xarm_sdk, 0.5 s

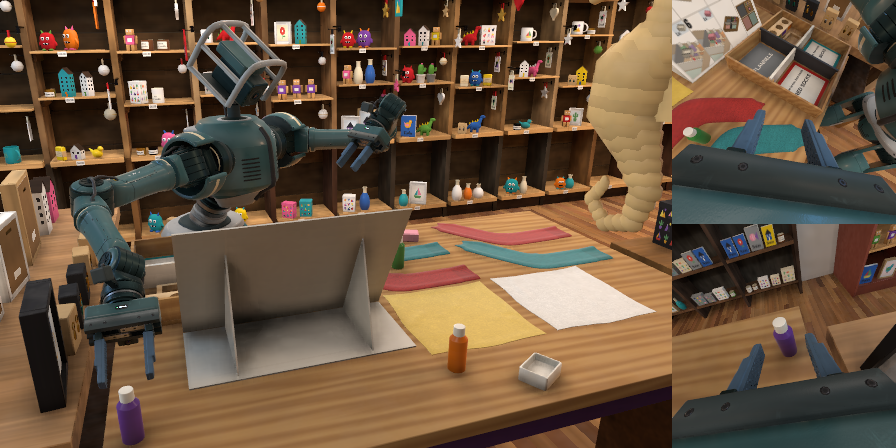R 450 -816 82, 64 -60 -48, -69 -72 -1, 56. L 418 -18 238, -30 -69 -66, -92 40 0, 50. Base. Camera 1056 -1271 560, -45 83 -33, 88 47 -1
right.set_servo_cartesian([449.8, -816.1, 82.3, -178.2, -61.6, -45.3])
right.set_gripper_position(431)
left.set_servo_cartesian([418.2, -17.7, 237.7, 179.8, -48.9, -113.3])
left.set_gripper_position(385)
base.move(0.0, 0.0, 0.0)

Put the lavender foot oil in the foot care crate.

right.set_servo_cartesian([458.2, -822.7, 74.2, -178.3, -61.6, -45.3])
base.move(-0.1, -0.1, 0.0)
